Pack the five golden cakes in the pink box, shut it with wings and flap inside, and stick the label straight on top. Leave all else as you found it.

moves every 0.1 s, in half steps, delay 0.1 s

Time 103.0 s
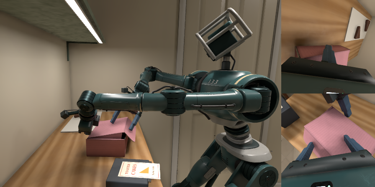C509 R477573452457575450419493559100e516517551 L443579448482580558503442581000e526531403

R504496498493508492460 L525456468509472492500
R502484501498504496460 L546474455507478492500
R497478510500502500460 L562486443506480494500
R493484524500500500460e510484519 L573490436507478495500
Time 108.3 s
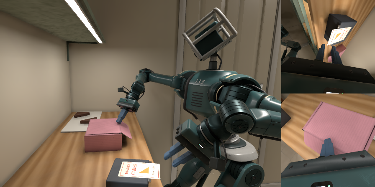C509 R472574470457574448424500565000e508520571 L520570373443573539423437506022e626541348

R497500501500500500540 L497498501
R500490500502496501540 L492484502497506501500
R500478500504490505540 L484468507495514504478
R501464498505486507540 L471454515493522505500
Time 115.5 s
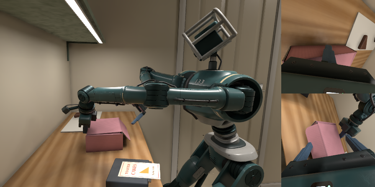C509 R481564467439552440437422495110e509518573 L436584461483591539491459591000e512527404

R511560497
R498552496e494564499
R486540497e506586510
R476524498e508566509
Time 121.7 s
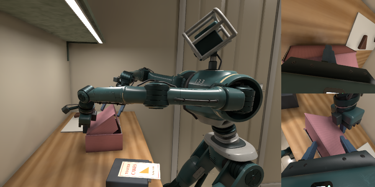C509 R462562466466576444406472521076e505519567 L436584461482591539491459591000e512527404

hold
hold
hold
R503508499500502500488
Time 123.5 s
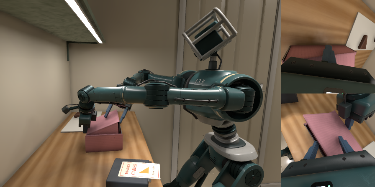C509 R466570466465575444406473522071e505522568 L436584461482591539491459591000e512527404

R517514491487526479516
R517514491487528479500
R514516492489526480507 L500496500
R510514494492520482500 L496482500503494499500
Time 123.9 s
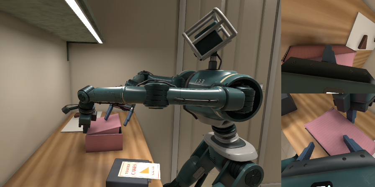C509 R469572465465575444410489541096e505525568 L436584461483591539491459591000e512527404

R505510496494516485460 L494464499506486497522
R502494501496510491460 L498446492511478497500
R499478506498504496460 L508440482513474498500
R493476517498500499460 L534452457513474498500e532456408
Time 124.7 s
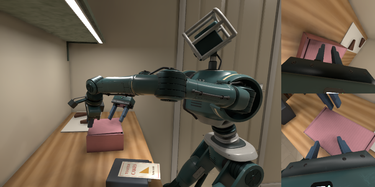C509 R467570469466575444415500552054e507524572 L445570448473586544466449579022e522515380

R482500536500500500460 L578498423508482498500
R482500536500500500464 L579500421508482498500
R482502536 L580500419509482496500
R484510532 L579498421509482496500
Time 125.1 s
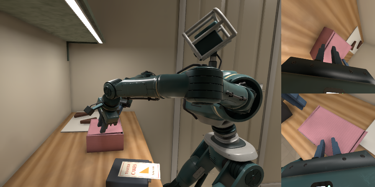C509 R463571477466575444415500552018e511525577 L462570431468583545455445570022e539513359

R488520525 L579500421509480496500
R492526514 L578500420508480498500
R497528505 L578500420508482498500
R500518500 L578500420509482496500
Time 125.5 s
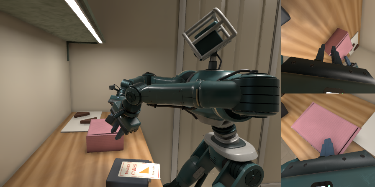C509 R461574483466575444415500552000e513527580 L478569415463581546444441558022e561517345

R500510500 L579500421509482496500
L580498419508482498500
L579500418508482498500
L578500420509480496500
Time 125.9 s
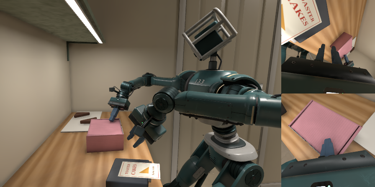C509 R461576483466575444415500552000e513528580 L495568398457578546436438546022e587526338

L578500420509480496500e615562520
L579500418508482498500
L573504424508482498500
L554514441512476495500
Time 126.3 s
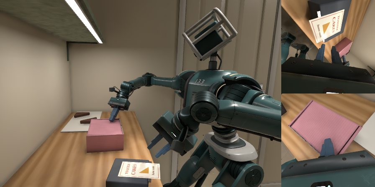C509 R461576483465575444415500552000e513528580 L511567381452576544429436532022e611539342

L531520462514472496500
L514522480512474495500
L503518490509480496500e515512511
L499512497504490498500
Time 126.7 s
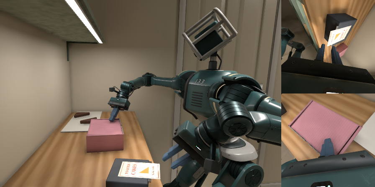C509 R461576483465575444415500552000e513528580 L519571372445573541424436512022e624545348

hold
hold
hold
R500506500 L493510501
R500508500 L483520502
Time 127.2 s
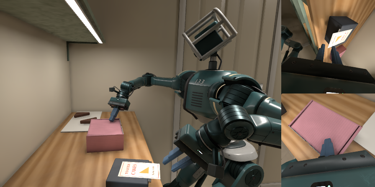C509 R461576483465575444415500552000e513528580 L519572372444573540423437508022e625546348

R500510500 L476526502500498500500
L471526502
L469516503
L469504501
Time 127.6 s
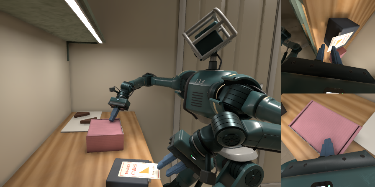C509 R461576483465575444415500552000e514529580 L515577372444573540423437507022e621544346

L478492502
L486486501
L493488501
L496494500
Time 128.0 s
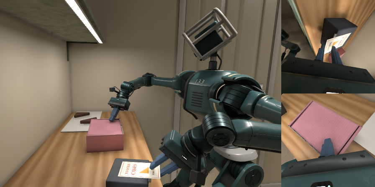C509 R461576483465575443415500552000e514529580 L510576373444573540423437507022e616541344

hold
L497500501500500500478
hold
hold
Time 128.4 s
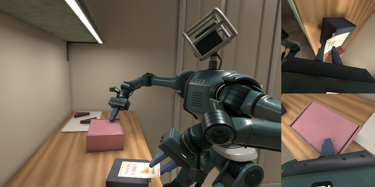C509 R461576483465575443415499552000e514529580 L510575373444573540423437507023e616541343

hold
hold
hold
L496510500
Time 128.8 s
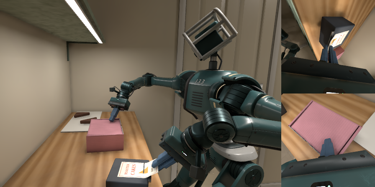C509 R461576483465575443415499552000e513529580 L510574373443572540424436507005e616541344

L493498501
L488480500
L488462500
L490438501e473494491
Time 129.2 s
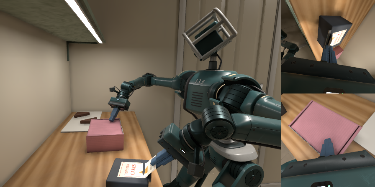C509 R461576483465575443415500552000e514529580 L508572373443572540424436507000e615540343

L495420504
L498412512
L484434541500498500500
L466460573501494498500
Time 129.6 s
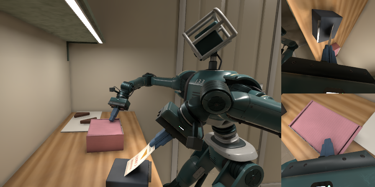C509 R461576483465575443415500552000e514529580 L507556374444573539423437507000e610539341

L453484591501492498500
L448496592500492500500
L445504593500492500500
L446504591500492500500
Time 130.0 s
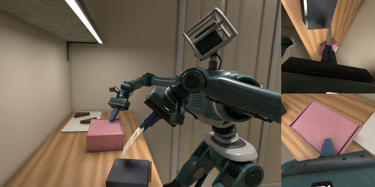C509 R461576483465575443415500552000e514529580 L499551391442573537423437503000e597530338

L447504594500492500500e400442510
L447502594500492500500e397438520
L445502593500492500500e393438531
L446504591500492500500
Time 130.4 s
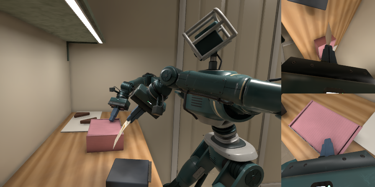C509 R461576483465575444415500552000e514529580 L488551411440573533423437499000e576517340

L447504594500492500500
L445502593500490500500
L446502591500490500500e402462571
L445502593500492500500e409466579
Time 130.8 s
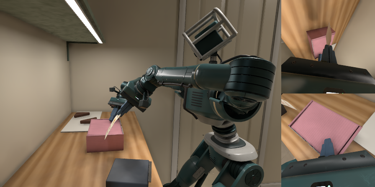C509 R461576483465575444415500552000e514529580 L477552431438573530423437494000e553508351

L445502593500492500500e411490580
L446504591500492500500e406544573
L449504586500492500500e410578569
L454506577500492500500e426574570
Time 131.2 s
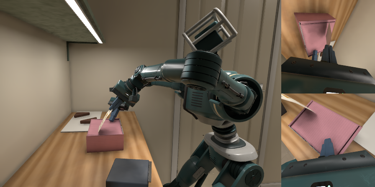C509 R461576483465575443415500552000e514529580 L467553451437573526423437490000e533507368

L463504562e449548561
L475502541499496502500e471522543
L487500518e487508523
Re498494496
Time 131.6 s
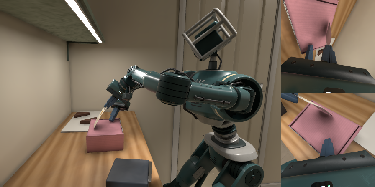C509 R461576483465575443415500552000e514529580 L459553465436573523424437487000e521518381

L498500499
hold
hold
hold
L497502501
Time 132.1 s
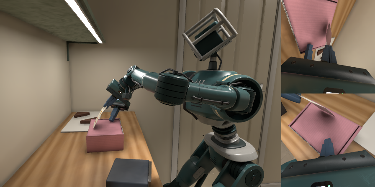C509 R461576483465575444415500552000e514528580 L459553466435573523424437486000e521518381

hold
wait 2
L498516503
L500530509500502500500e494528503
L508540509e491558504
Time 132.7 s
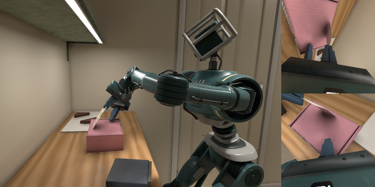C509 R461576483465575444415499552000e514528580 L458555466435573523424437486000e520519382

L518542508e493576501
L527544506e497578505
Re497504498 L527544506e501572503
L525548505498500499500e504566500
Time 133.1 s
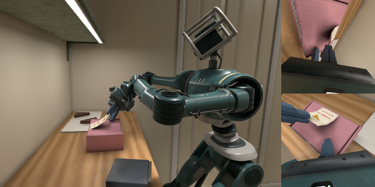C509 R461576483465575444415500552000e513527580 L463563468435572524424437487000e519532382

L519548504e505560503
L514540503e507550504
L512536502500500500516
L510522503
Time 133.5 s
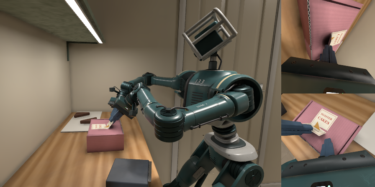C509 R461576483465575444415500552000e514528580 L467572469435572524424436486001e520545383

hold
hold
L500500500
L512492502e501508503
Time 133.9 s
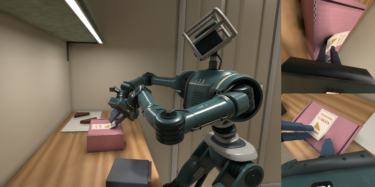C509 R461576483465575444415500552000e514528580 L468574469435572524424436487016e521547383

L527480506e500514509
L535468506e499514511
L531458506e496510516
L494462499e496516519
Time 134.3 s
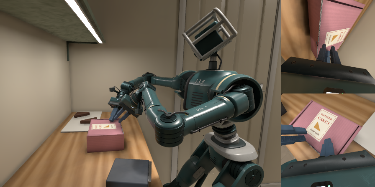C509 R461576483465575444415500552000e514528580 L473568470435572524424436486016e521549384

L451474493500502500484e496514519
L417500485e498504508
L401522483500500500500e498502508
L399536487
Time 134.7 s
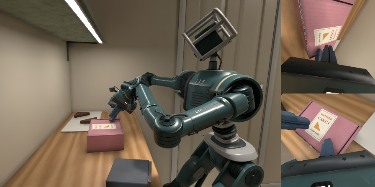C509 R461576483465575444415500552000e514528580 L462565468436573524424437487000e520551387

L407542493
L430540495
L453534498502500501500
L473530499
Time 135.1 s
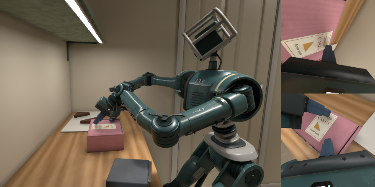C509 R461576483465575444415500552000e514528580 L445573467436573524423437487000e519553391

L489528499
L494526499
hold
hold
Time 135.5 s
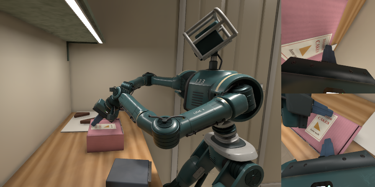C509 R461576483465575444415499552000e513528580 L443575467435572525425436487000e519555392

L502518497
L512516495
L531516499498506496500
L549516503498512495500
L559518510498516495500
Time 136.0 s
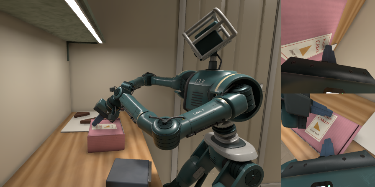C509 R461576483465575443415500552000e514528580 L445575466434571525425435488000e520555390

L562520517498518495500e513510477
L564522518499518493500e513508477
L565522519499518493500e515512478
L564522520499518493500e514510480
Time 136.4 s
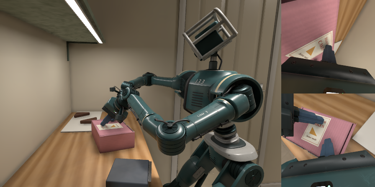C509 R462576483465575444415500552000e514528580 L456575467437571531425434497000e523556384

L565518519499520493500
L562498517500522491500
R495508497 L554470506500522491540
R497496498 L542442478502520497540
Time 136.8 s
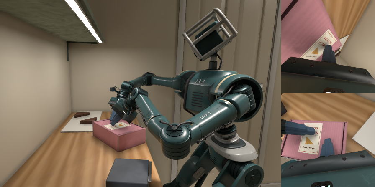C509 R461576483465575444415500552000e514528580 L469574470443572539424436507000e525557380

R499478502501500498540 L537432452501518498540
R509452517500500500540 L534438441500516500540
R519434536499500502540 L530444443500514500540
R528434553502500501540 L523458456500512500500
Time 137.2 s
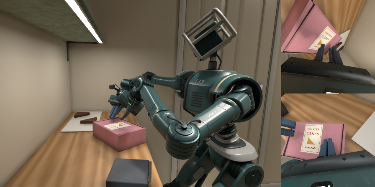C509 R462571484466575444415500552007e515526581 L476562462449572546425436516029e529551371

R530444556500500500540 L513472468
R526460547500500500534 L506486485
R519474531 L502496497e502492497
R508486514 Le500490496
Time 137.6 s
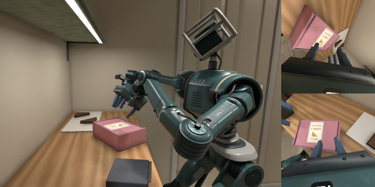C509 R467559495465575444415500552043e524524590 L479555455451572549426436520060e533548365

R502496504
L498500499501502498500
L500500500
L500500500500500500500
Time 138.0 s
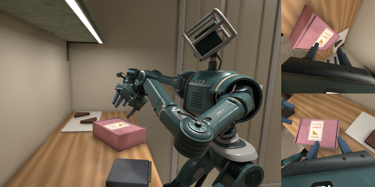C509 R469557497465575444415500552059e526524591 L479555455452573549425437520060e533547364

hold
R497502498500500500460 L501502503499500502460
R488508489500500500460 L513506510499502502460
R479516476500500500460 L526512519496504502460
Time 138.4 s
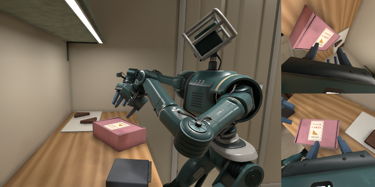C509 R469557497465575444415500552059e526524591 L479555455452573549426437521060e533547364

R468524463e464494470 L545522535493508505500
R458530456 L562530549492512507500
R454532451 L574534556491514508500
R454534451500500500460 L578536561490516510460
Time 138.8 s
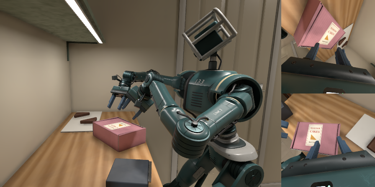C509 R462562490466575444415500552054e519523585 L488559462452573549429435527053e532549367

R456532452500502500460 L577540560490516510460
R459532454500502500465 L571546554488514509465
R470534467 L545558535492510507500
R482534483 L518572513
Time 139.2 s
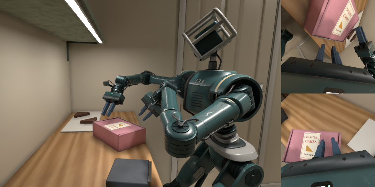C509 R453569480466576444415500553018e509525575 L505567474451573549438432539017e526553375

R492534493 L499578497e528540484
R499530497 L490572490
R500518500 L480552482
R502510501 L475530475
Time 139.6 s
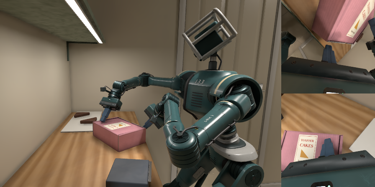C509 R450576477465575444415500553000e507528572 L506582475451573549440432541000e531561374

L477512464
L480502454
L479500449e534478453
L479500449
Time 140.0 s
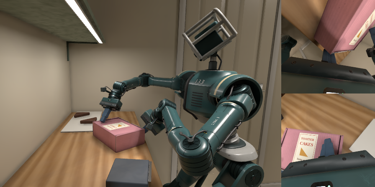C509 R450576477465575444415499553000e507528572 L502586468452573549440432542000e537561367

L476498449
L473498450500498500500
L471498454
L473498459
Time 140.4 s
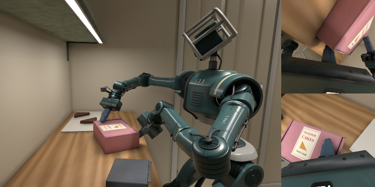C509 R450576477465575444415499553000e507528572 L497586458452573549440432542000e544557358

L474500465
L479498472
L494488485
L511474497e499480493
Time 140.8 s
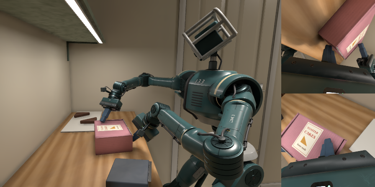C509 R450576477465575444415499553000e507528572 L493586450452573549439432542000e549554354

L516448504
L509428505
L483430509504494498500
L455446514506484497500
